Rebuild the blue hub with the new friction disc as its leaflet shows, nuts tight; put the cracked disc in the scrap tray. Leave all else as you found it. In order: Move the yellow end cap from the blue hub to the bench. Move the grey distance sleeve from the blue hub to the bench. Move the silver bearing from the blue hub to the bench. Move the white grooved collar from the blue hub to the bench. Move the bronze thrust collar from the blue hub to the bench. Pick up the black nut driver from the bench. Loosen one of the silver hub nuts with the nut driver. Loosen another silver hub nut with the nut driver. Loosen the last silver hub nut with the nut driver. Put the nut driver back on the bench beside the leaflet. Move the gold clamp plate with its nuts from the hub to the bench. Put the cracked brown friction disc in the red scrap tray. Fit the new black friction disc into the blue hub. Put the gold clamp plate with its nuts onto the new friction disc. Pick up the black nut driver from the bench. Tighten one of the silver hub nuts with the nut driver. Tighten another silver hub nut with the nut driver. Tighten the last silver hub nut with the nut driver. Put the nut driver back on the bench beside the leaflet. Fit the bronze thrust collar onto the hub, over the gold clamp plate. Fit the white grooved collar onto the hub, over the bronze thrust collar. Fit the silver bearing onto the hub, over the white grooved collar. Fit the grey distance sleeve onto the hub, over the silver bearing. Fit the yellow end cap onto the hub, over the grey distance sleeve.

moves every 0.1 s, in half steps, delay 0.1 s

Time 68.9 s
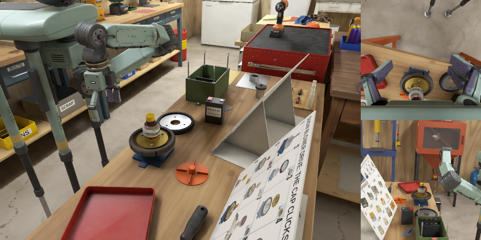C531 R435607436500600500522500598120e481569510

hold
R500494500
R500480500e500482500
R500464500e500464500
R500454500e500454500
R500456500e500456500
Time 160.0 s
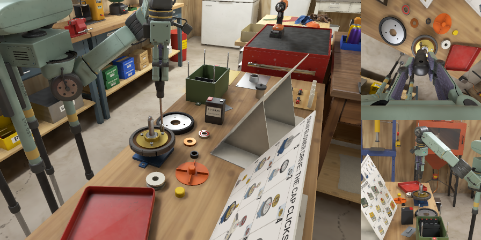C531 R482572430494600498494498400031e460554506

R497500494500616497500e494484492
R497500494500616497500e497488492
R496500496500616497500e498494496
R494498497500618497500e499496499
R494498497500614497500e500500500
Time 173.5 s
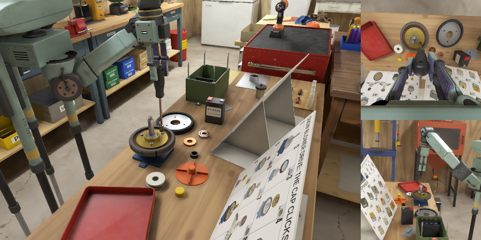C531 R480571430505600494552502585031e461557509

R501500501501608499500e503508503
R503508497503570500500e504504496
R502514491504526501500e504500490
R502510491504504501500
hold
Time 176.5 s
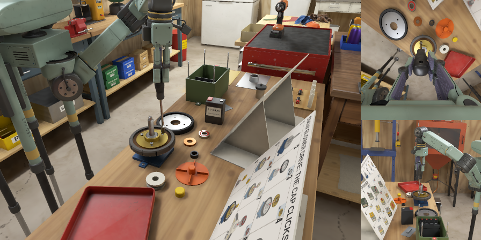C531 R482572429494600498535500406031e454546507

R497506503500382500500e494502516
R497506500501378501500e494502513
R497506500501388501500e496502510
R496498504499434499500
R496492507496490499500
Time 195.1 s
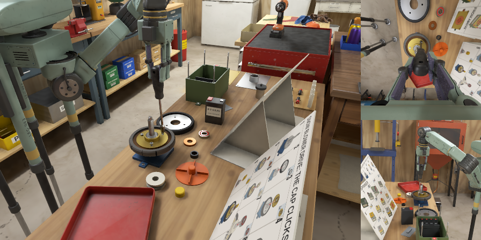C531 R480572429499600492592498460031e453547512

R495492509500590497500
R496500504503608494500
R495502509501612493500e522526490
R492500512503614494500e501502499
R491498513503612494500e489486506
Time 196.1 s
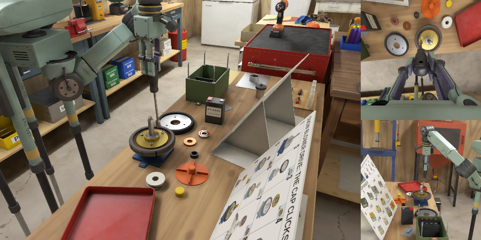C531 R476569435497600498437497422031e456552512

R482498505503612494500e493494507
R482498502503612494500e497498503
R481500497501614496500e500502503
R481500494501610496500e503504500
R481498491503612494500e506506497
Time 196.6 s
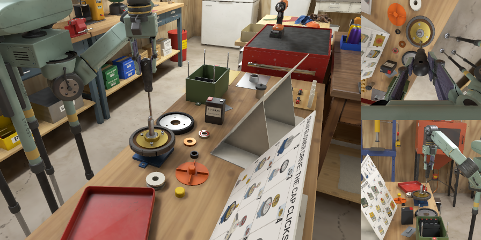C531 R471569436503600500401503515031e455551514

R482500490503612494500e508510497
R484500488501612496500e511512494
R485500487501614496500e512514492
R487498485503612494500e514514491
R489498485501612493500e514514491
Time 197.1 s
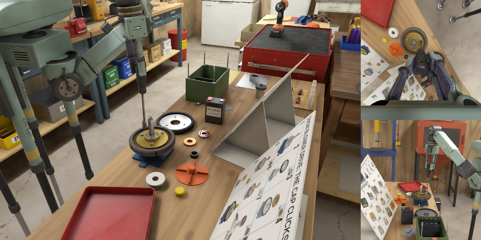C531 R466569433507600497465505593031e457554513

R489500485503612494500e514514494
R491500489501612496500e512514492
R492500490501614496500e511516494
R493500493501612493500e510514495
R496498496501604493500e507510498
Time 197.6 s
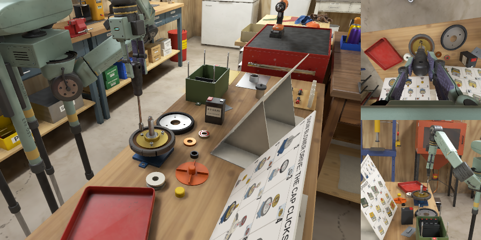C531 R464569430506599491564503577031e461558511

R497498497501564496500e504504498
R499500499500524500500
hold
R500500500500500500500
R500500500500502500500
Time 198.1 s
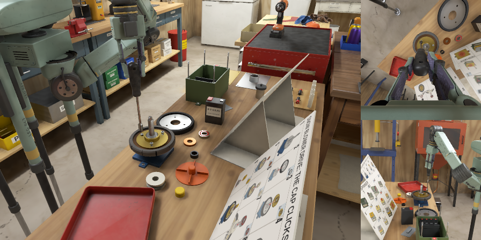C531 R463569429504599489593500537031e462560510

R500504506499516499500e502510507
R500510508496528499500
R500512508496526499500
R500514506497518497500
R499514504499510499500
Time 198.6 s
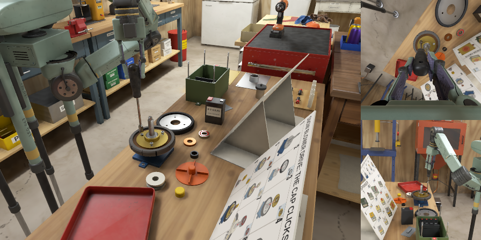C531 R463571430503599486598500522031e464564511

R499512501e499508507
R500508500e497502506
Re499500504
hold
hold
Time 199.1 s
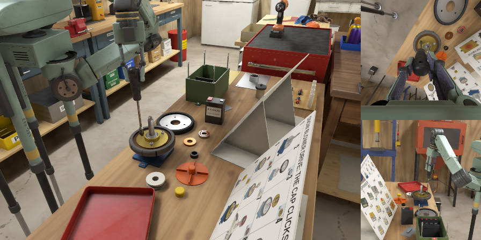C531 R463573431503599485598500517031e464566513

R499502499500452503500
R497502497499402504500
R496502496499384504500e441426530
R496502496499382504500
R497502494499382504500e455438502
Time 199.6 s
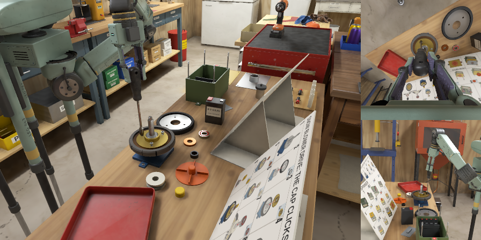C531 R462574430508599488574502568031e456556517

R498500493499382504500e482462484
R501498493499384504500e507484471
R503498494499384504500e511492470
R503498497499382504500e500484476
R503498497497382503500e499484480
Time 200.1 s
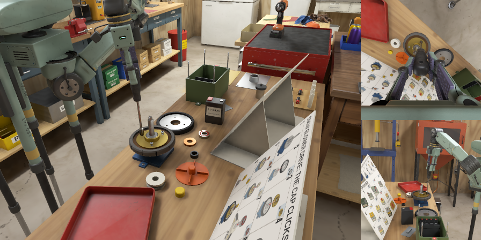C531 R462574429511599499473504596031e452547513

R501498499499382504500e506494478
R503500497499384504500e512500478
R504500498499382504500e510502482
R506500497500380506500e508502488
R506500500499384504500e503502494
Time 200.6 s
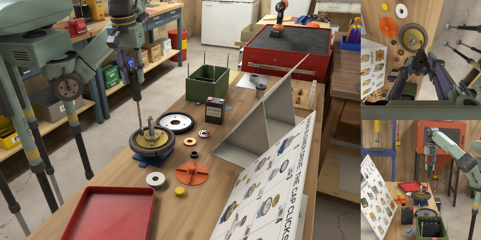C531 R463574428504600506402503518031e453545508

R506500503499382504500e500502503
R506500505497384506500e496502513
R506500505499384504500e492500517
R502500507499382504500e488500522
R500500506499384504500e486500525
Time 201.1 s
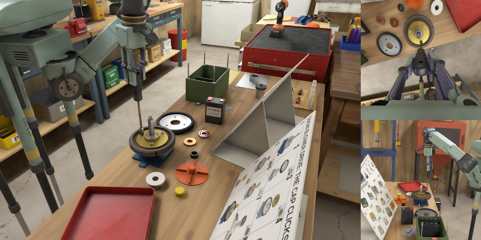C531 R464574429493600503439498421031e453546510

R499500507499382504500e483500528
R499500504500382506500e491508525
R499500504500382506500e515532519
R499498504500384506500e515532519
R499498504499384507500e493510523
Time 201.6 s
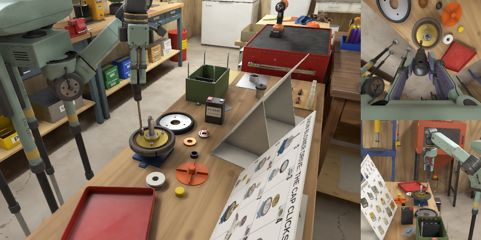C531 R464574430492599492544496410031e451549516

R497498506497390506500e463482529
R493492507496436502500
R493484510494492497500
R499488507498552496500
R503496500503596494500
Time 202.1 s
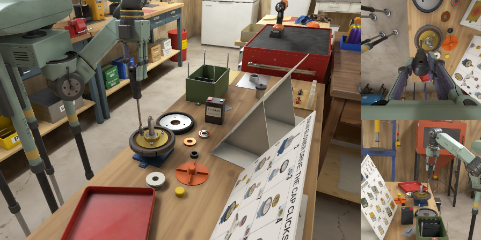C531 R463572432497599484591495458031e446548523

R505500494504614493500
R504500493502616491500
R503500494502616491500e540528458
R500500494502618491500e513496471
R500500494502618491500e493474483
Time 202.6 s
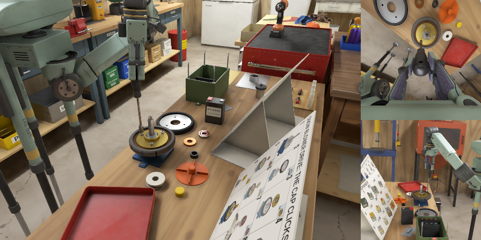C531 R464571431492599492513493401031e460559512

R497498494502614491500e485468489
R496498496501614493500e487470491
R496500496501614493500e488478492
R496500496502616491500e491484495
R494500497502618491500e494490497
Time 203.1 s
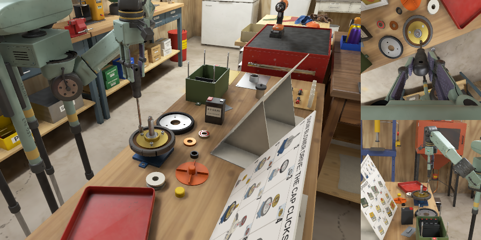C531 R463571430496600502418498443031e458552508

R494498500502616491500e497496500
R494498500502616491500e502504504
R494500503504616493500e505510507
R494500503504616493500e506516508
R496500504504618493500e509522511
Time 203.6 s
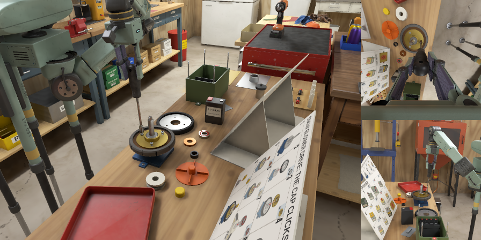C531 R462571430508600503412506547031e458552509

R496500504504618493500e511526512
R497500506503616494500e512528514
R500500506503616494500e512530514
R500500506504618493500e493512526
R502500504502614491500e479498535
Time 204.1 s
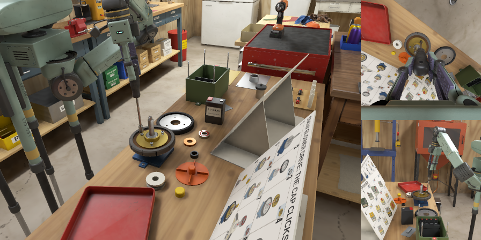C531 R461572431513599492503507600031e461559512

R502498504502618491500e487504529
R503498506502618491500e506522511
R504500504502616491500e528544490
R506502500504608493500e525536487
R505508494506566497500
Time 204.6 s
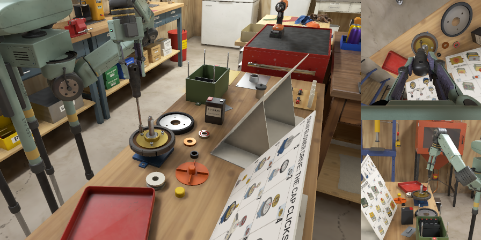C531 R462572432507598483590501544031e461564516

R505512491507522501500e505498488
R504510493504504501500
hold
hold
R496502499499450501500
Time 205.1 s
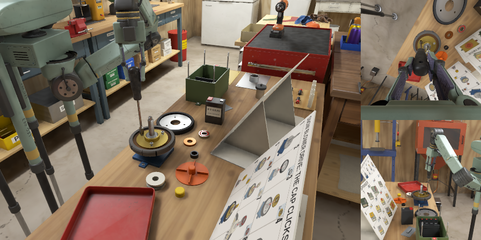C531 R463573431503599486599500515031e463565514

R494502497497400503500e452442532
R494502497497382503500
R496502496499382504500
R498502496500384506500e462446498
R498502496497382506500e492474482
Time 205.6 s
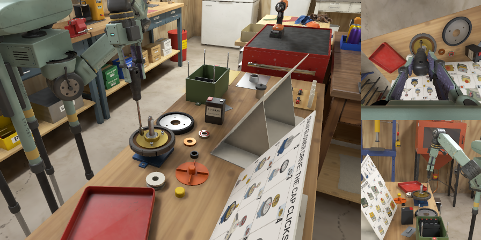C531 R462573430510599489558503581031e452551519

R500502494497382506500e507488474
R501502493499380507500e513490468
R503502494499384507500e507490471
R504502496497384506500e503488476
R503502497497384506500e509496478
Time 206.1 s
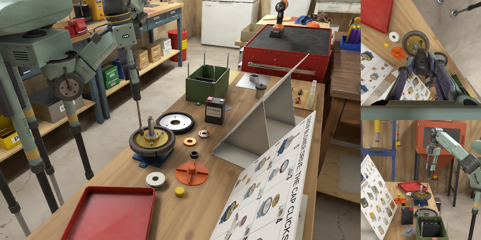C531 R462573429512599501452505587031e451546513

R504502496497380506500e513502480
R506502497499384507500e511504485
R506502500497384506500e508506491
R506502503497382506500e506506500
R506502503497380506500e502504507
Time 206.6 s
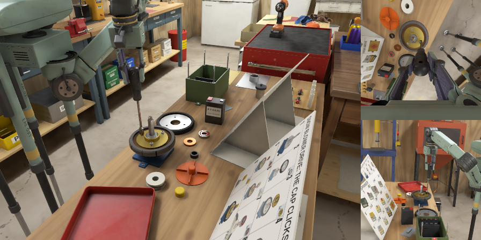C531 R463573428502600507400502498031e453545508

R506500503497380506500e496502513
R504498504499382504500e492502517
R503498506499382504500e488500522
R502498507499382504500e484500526
R500498506499382504500e486502528
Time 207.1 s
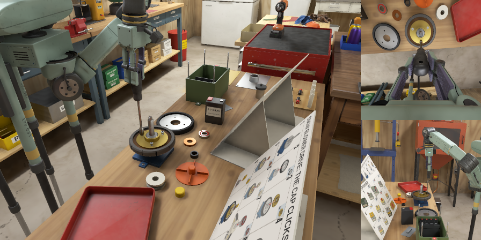C531 R464573429491600500458497409031e452546511

R500500506499380504500e501520525
R499500504499380504500e510530522
R497500506499382504500e501520523
R496498504499382504500e476492527
R496498504499390504500e472488526
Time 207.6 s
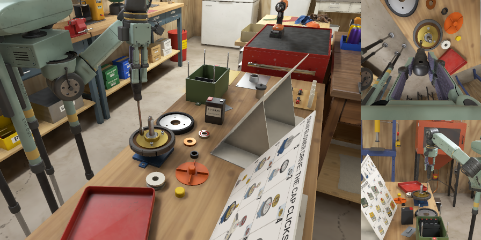C531 R464574431493599489563496422031e451550518

R495492509496436502500e487500518
R496486510496492499500e503514511
R497488506498552496500e532532491
R501496499501596493500e552542469
R505500494502614491500
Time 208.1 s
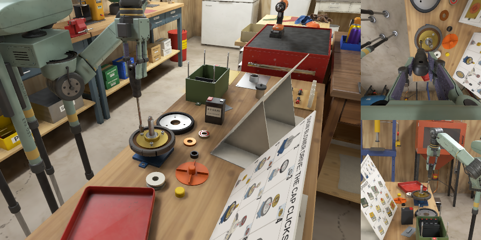C531 R463571433497599484585494448031e450552522

R504500496505616491500e547532454
R501500496504618490500e531514460
R501500496502616491500e510492474
R500498494502618491500e496476480
R500498494504616490500e487468485
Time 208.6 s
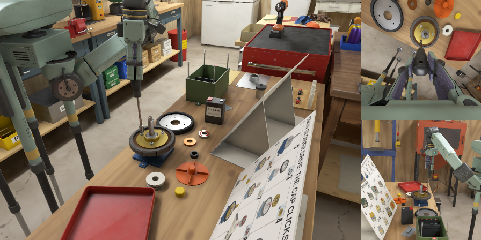C531 R464571431492599494493493400031e460558512

R497498494502616491500e485470489
R496500496502616491500e488476492
R496500496502616491500e491482495
R496498499502618491500e494488497
R496498499502616491500e497496500
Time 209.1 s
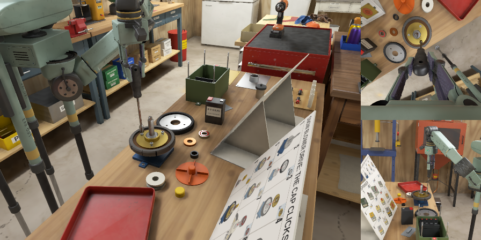C531 R463571430499600503408500460031e457551509

R494500500502614491500e500504503
R494500500504618493500e504510504
R496500502504618493500e507516507
R494500503502618491500e509520511
R496500504502618491500e511526512
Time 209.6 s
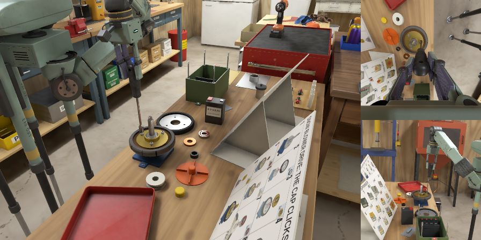C531 R462571430510600501423507563031e458553509

R497500506504616493500e512528511
R499500504504616493500e512530511
R499500504502616491500e493512526
R500500506504618490500e481498536
R502498507504616490500e486502530
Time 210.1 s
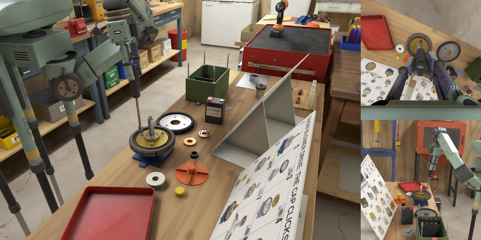C531 R461572431513599490521507597031e460559514

R502498504502616491500e506524511
R503500503502616491500e520536496
R504502501504608493500e523532486
R506508497506570497500
R505512491506524500500
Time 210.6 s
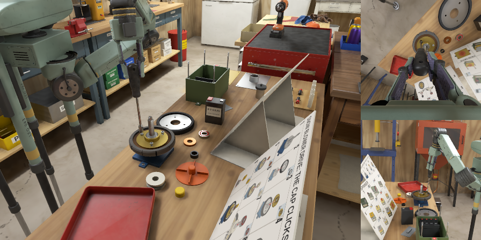C531 R462572432505598482596500527031e461565516

R504510493
hold
hold
hold
R498502496500450503500e474466517
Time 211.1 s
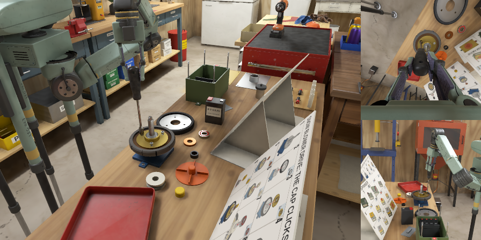C531 R462573431503599484599499517031e463566514

R496502496500402506500
R496502496499382504500e439424529
R496502496499382504500
R498502496499384507500e464448498
R500500494497384506500e498478479
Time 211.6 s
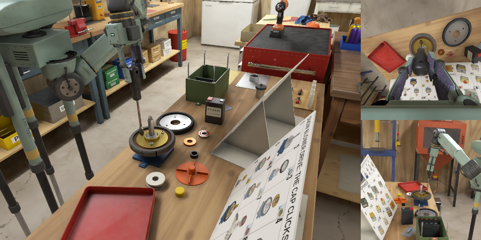C531 R462573430511599489556503583031e451551519

R500500494497384506500e509488473
R503500494497384506500e510492471
R501500496497382506500e506490473
R504498496497382506500e502486477
R504498498497384506500e505492480
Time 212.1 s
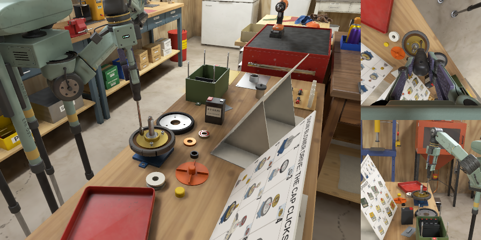C531 R462573429511599501451505587031e451546512

R504500498497382506500e509498481
R504500498497384506500e509502487
R506500500497384506500e508504491
R504500501499382504500e503502497
R506500503497382506500e497502506
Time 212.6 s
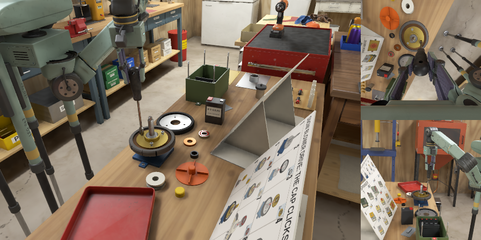C531 R463573428501600506400502496031e453545508

R504500504497384506500e495502512
R503500506499382504500e492502517
R502500504499384504500e490500520
R500500506499384504500e486500525
R500500506499382504500e483498528
